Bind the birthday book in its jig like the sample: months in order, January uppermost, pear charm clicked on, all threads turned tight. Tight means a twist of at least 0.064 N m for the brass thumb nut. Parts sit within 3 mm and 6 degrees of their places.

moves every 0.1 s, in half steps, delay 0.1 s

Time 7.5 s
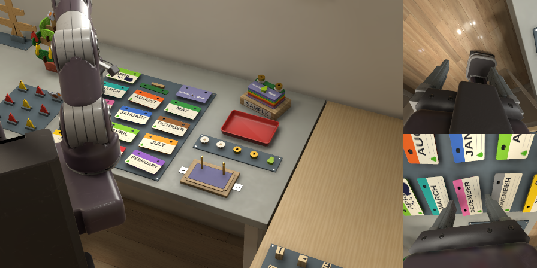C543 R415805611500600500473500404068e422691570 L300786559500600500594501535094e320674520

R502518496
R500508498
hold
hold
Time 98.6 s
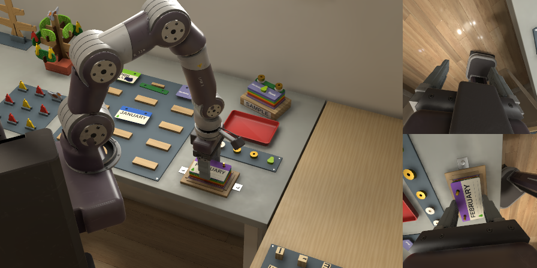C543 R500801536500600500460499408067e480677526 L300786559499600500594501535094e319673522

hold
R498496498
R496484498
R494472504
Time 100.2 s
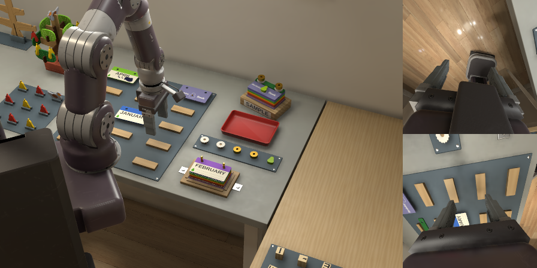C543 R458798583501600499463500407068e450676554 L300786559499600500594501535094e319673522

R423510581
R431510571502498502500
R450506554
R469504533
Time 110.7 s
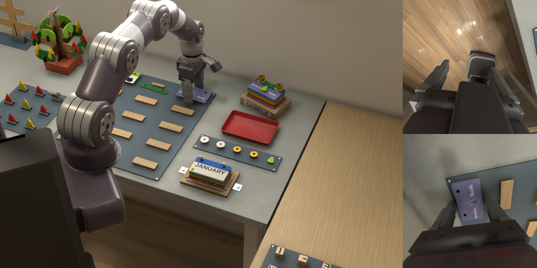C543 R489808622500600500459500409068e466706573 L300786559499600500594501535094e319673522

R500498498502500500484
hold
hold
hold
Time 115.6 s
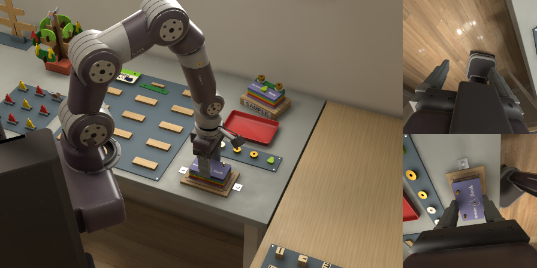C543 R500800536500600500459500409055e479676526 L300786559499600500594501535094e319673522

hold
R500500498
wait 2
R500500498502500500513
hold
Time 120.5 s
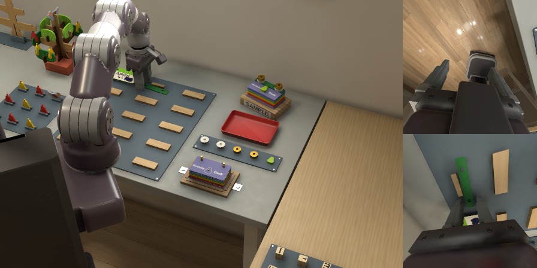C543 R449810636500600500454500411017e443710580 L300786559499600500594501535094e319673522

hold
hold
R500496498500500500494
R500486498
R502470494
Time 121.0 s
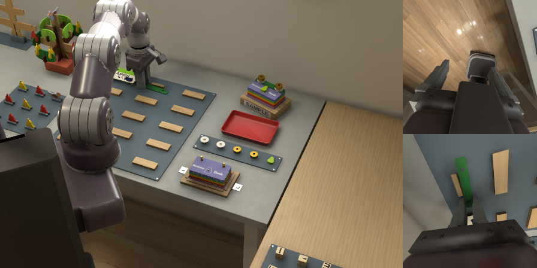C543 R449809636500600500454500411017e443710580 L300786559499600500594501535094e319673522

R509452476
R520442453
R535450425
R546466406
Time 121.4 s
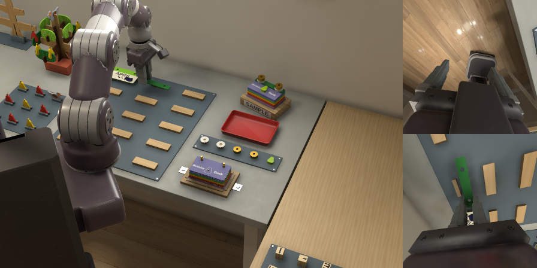C543 R453799628500600501454501411017e445696574 L300786559500600500594501535094e319673522

R550480396498498500500
R550488392
R550492392498498498500
R550492394498498498500
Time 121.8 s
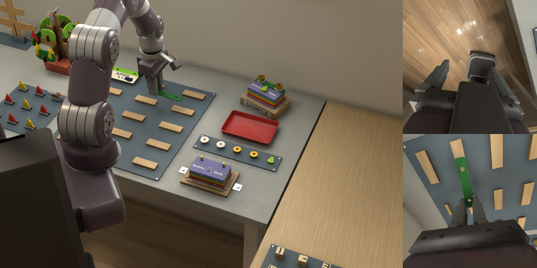C543 R465796604500600501456501410017e451684564 L300786559500600500594501535094e319673522

R550492392
R550492392498498500500
R550494392
R552494394498498498500
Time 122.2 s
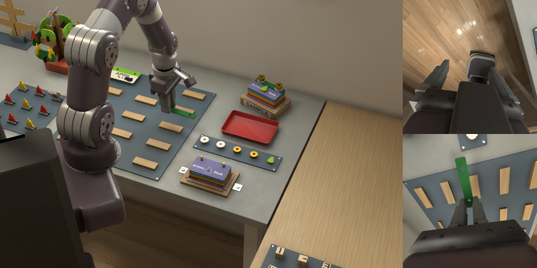C543 R474795585499600501457501410017e458677552 L300786559500600500594501535094e319673522

R552494394498498498500
R552494392
R550496392498498500500
R550498392
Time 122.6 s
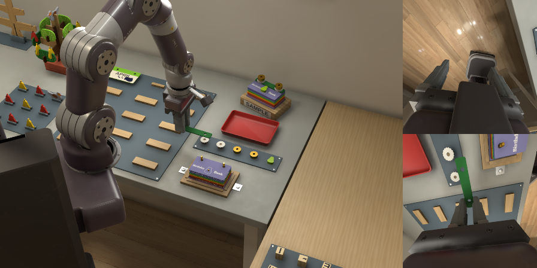C543 R484794564499600501458501409017e465673540 L300786559500600500594500535094e319673522

R548500398496498498500
R542502410
R531502433
R520502457
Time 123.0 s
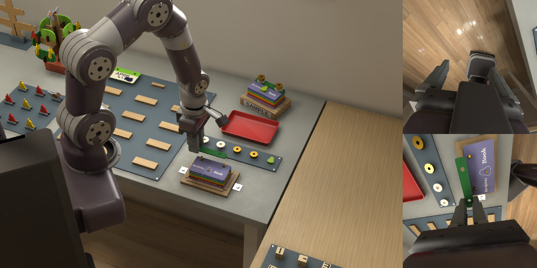C543 R493794546500600500459500409017e471672531 L300786559500600500594500535094e319673522

R511500476
R504500488
hold
hold
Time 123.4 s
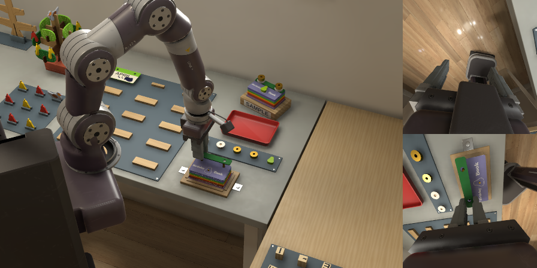C543 R494794543500600500459500409017e472672529 L300786559499600500594501535094e319673522

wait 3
R496500500
R494502500500498500500
R496508500
R498512500
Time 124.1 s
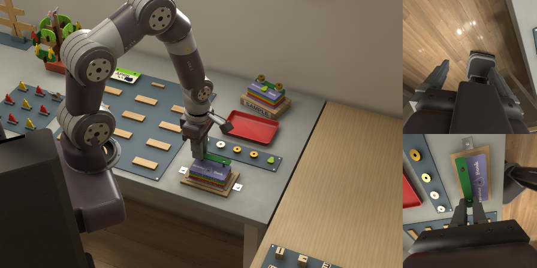C543 R494795544500600500460500408017e473672530 L300786559499600500594501535094e319673522

R500516498
R500516498
R500512498
hold
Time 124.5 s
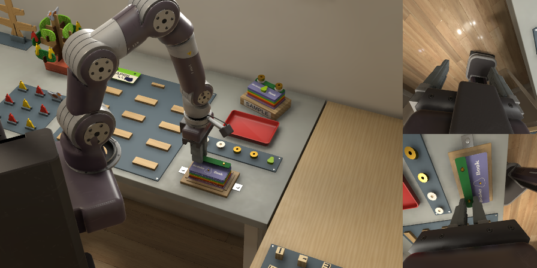C543 R494798544500600500460500408017e475675531 L300786559499600500594501535094e319673522

R498500498
hold
hold
hold
R500498498500500500510
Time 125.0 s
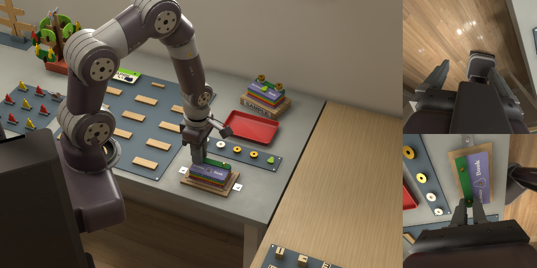C543 R494799544500600500460500408017e475675531 L300786559499600500594501535094e319673522

R500498498500500500509
hold
hold
R500494498
R500482498
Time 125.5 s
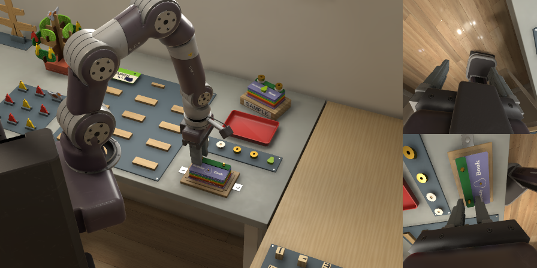C543 R494799544500600499460500408026e475675531 L300786559499600500594501535094e319673522

R512474500502510500508
R534472501502528500500
R560478504500552500500
R582488507500574500500
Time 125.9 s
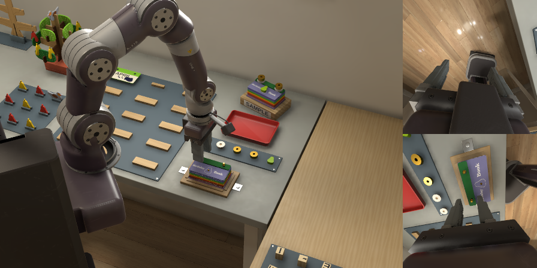C543 R498794544500600500448500415034e475673529 L299786559500600500594500535094e319673522

R596502510500588500500
R600510510500592500500
R600516510500596500500
R600522510502598500500
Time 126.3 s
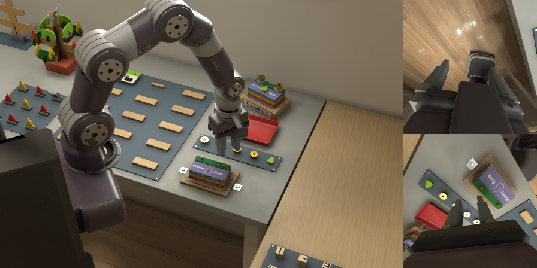C543 R521795547499600499405499470034e486680530 L300786559499600500594501535094e319673522

R594524510502594498500
R586522510500586498500
R568516507500568498500
R546512504500546498500
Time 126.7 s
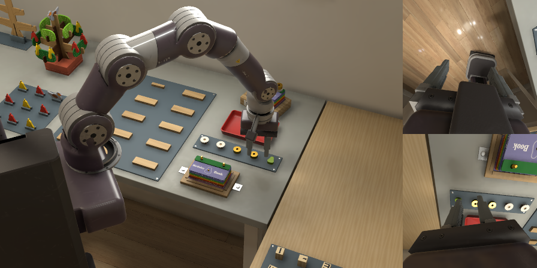C543 R537800549499600500403499526034e496691531 L300786559499600500594501535094e319673522

R524506501500524498500
R510502500
R504498500
R502498500
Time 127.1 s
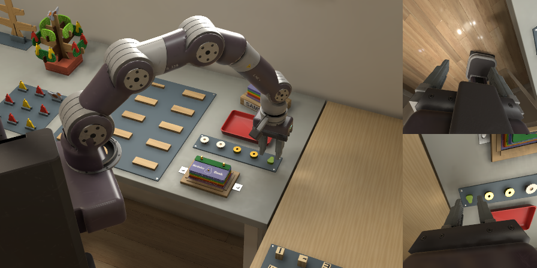C543 R542802550499600499409500541034e497694531 L300786559499600500594501535094e319673522

hold
hold
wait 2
R498510498
R498524498
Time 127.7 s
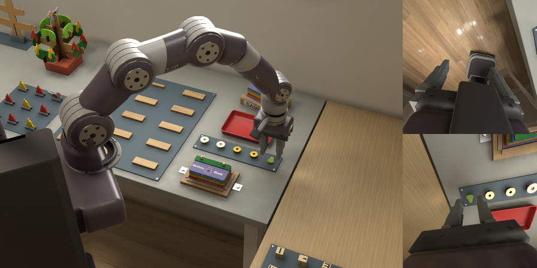C543 R542802550500600500409500540034e498695531 L300786559499600500594501535094e319673522

R498532500
R498530500
R498518498
R498508498
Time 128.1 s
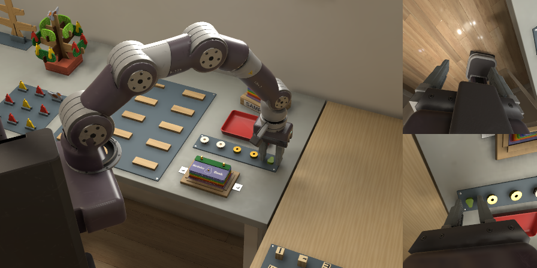C543 R542809550500600500409500540034e499699532 L300786559499600500594501535094e319673522

hold
hold
R498498498502500500475
hold
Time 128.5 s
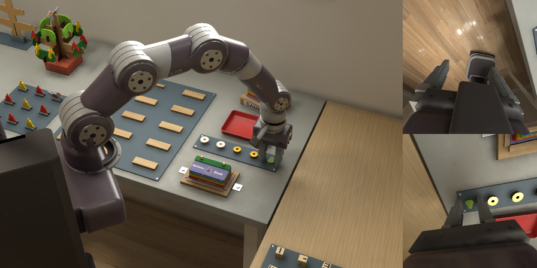C543 R542809550500600500409500540017e499699532 L300786559499600500594501535094e319673522

hold
hold
R500496498
R500488498
R496476498
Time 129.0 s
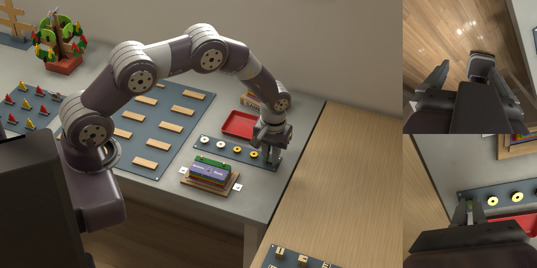C543 R542808550500600500409500540016e499699532 L300786559499600500594501535094e319673522

R486456493
R472442489
R449442480
R425454471
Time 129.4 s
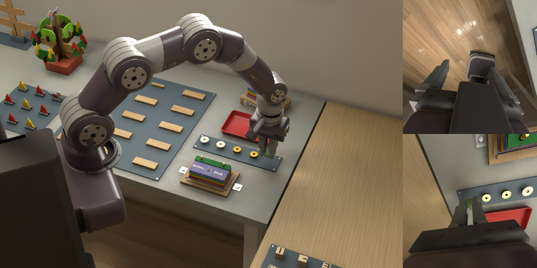C543 R537798548500600501409500540016e494688530 L300786559499600500594501535094e319673522

R411470466
R405484464
R401494464498500502500
R403498464
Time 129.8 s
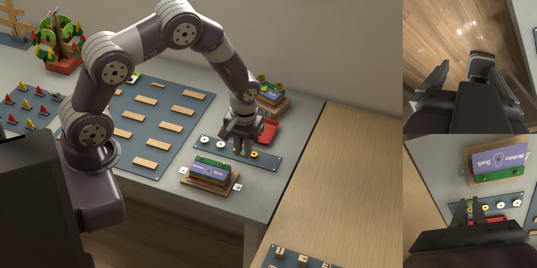C543 R518794541501600500408500540016e484677526 L300786559499600500594501535094e319673522

R411500466
R423500471
R445500480
R467500487
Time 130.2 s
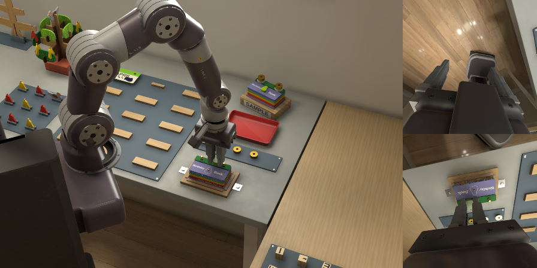C543 R502794536500600500408500540016e477672524 L300786559499600500594501535094e319673522

R482500491
R492500496
hold
hold
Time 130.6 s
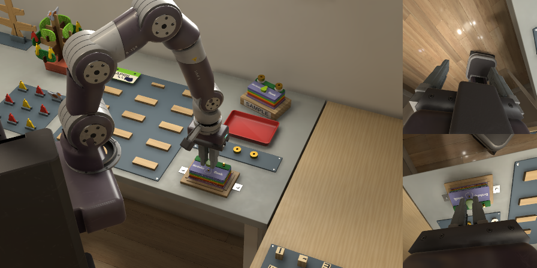C543 R500794535500600500408500540016e476672524 L300786559499600500594501535094e319673522

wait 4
R496504494500498500500
R496510490500496500500
R496512488
R498512492500498498500
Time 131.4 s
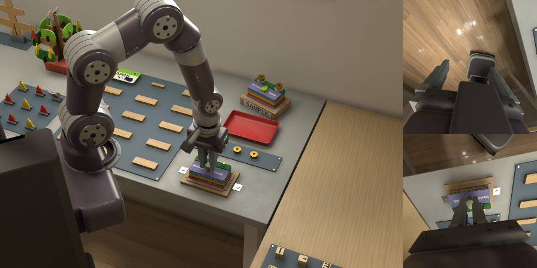C543 R500797533500600500408500539016e477673524 L300786559499600500594501535094e319673522

R498510494
R500508498
R500504498
R498502498
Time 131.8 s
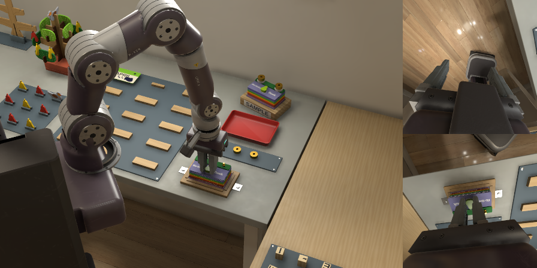C543 R500798533500600500408501538016e478675524 L300786559499600500594501535094e319673522

hold
R498500498
hold
hold
R500500498500500502510
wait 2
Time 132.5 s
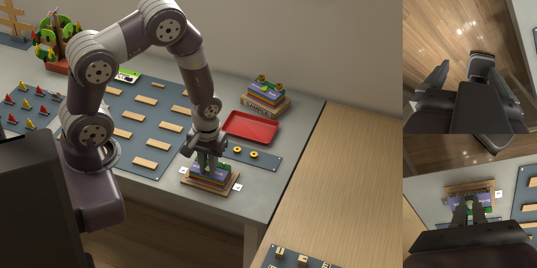C543 R499798533500600500408500538026e479675524 L300786559499600500594501535094e319673522

hold
R498496498
R498490498
R500486498
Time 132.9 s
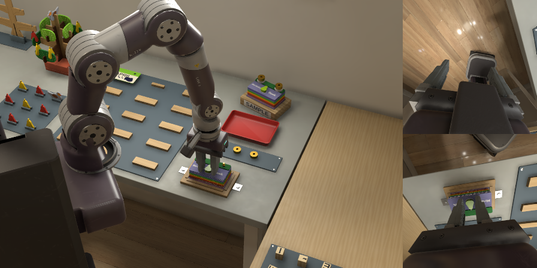C543 R499798533500600500408500538026e478674524 L300786559499600500594501535094e319673522

R500484500
R500486500
hold
R498498498500500500473
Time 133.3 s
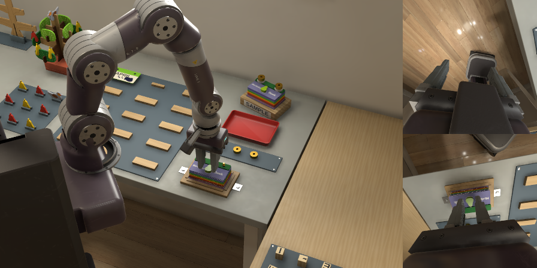C543 R499795533500600500408500538026e477673523 L300786559499600500594501535094e319673522

R498502500
hold
R500502500
R500504500
